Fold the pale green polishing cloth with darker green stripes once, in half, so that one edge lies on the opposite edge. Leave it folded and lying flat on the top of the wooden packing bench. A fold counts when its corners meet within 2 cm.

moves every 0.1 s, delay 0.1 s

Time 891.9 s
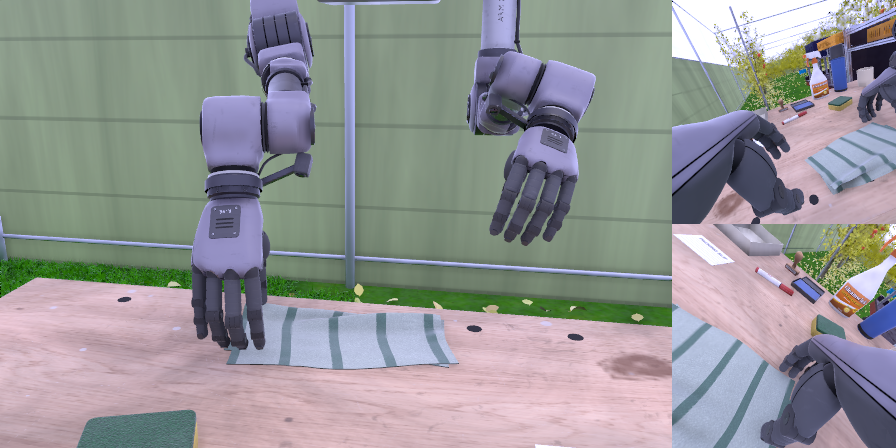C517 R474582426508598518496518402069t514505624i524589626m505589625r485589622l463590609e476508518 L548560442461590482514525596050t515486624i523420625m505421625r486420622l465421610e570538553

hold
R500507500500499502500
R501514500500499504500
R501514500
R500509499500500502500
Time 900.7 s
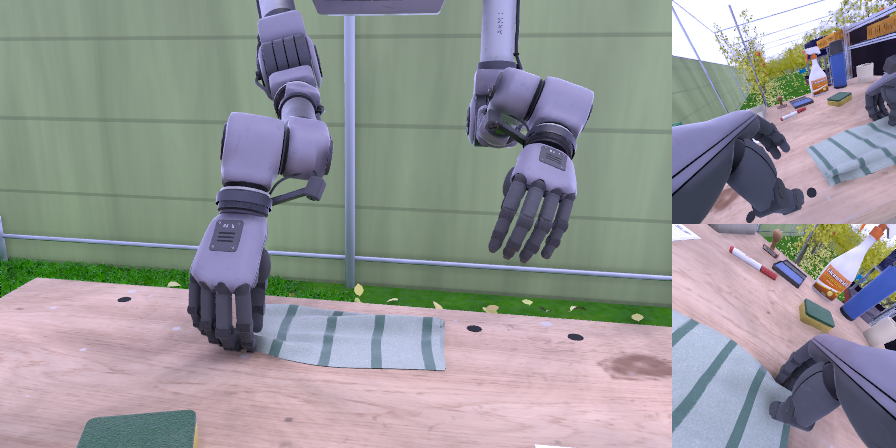C517 R472587427505599514476514404024t515528624i522568626m505567626r488566622l468566609e479517522 L548565442461590482515525596050t515486624i523420625m505421625r486420622l465421610e570544553

R497484497499498495500i500497499
R496484497499498496500
R497488497
hold
hold
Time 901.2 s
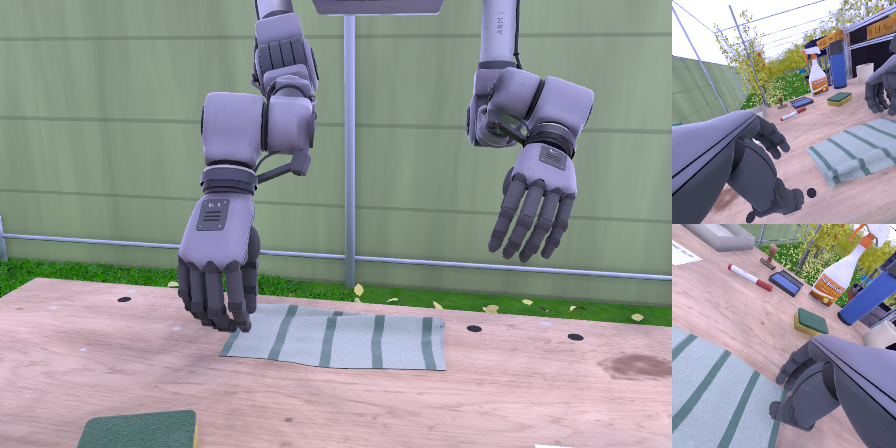C517 R470581425511599512479514403022t515528624i522566625m505566626r488566622l468566609e477518523 L548565442461590482515525596050t515486624i523420625m505421625r486420622l465421610e570544553

hold
R499500500
R498500500 B501501500
R496500501 B501504500
R493500501 B500507500
R491500502 B500509500
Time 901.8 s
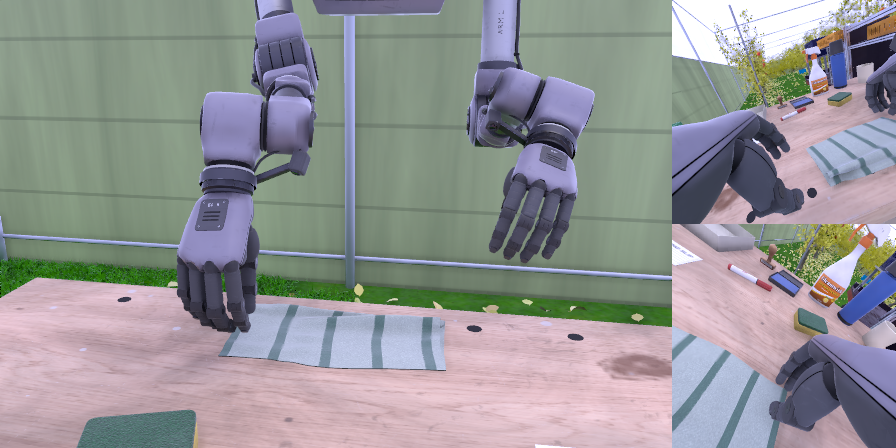C517 R470581425511599512479514403022t515528624i522566625m505566626r488566622l468566609e477518522 L548565441461590482514525596050t515486624i523420625m505421625r486420622l465421610e571544553

R489501503 B501511500
R487500503 B501513500
R487500502 B501514500
R485501504 B501515500
R484500504 B501516500
